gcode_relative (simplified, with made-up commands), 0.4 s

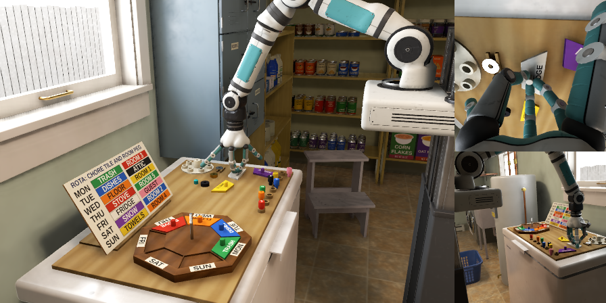R 588 -71 38, 0 0 -100, -61 79 0, 10, tips 0 -14 147, 113 -37 129, 8 10 147, -8 10 148, -113 -36 129. Base. Camera 162 1226 568, 31 -89 -32, -94 -33 -1

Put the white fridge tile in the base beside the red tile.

G91 G1 X0.3 Y4.4 Z24.5 A0.0 B0.1 C-0.5 S0.0
M100 (thumb) 0.0 5.9 -4.2
M100 (index) -9.4 2.8 8.1
M100 (middle) -2.3 -3.8 -2.8
M100 (ring) 3.4 -4.0 -3.4
M100 (little) 9.2 2.4 8.4
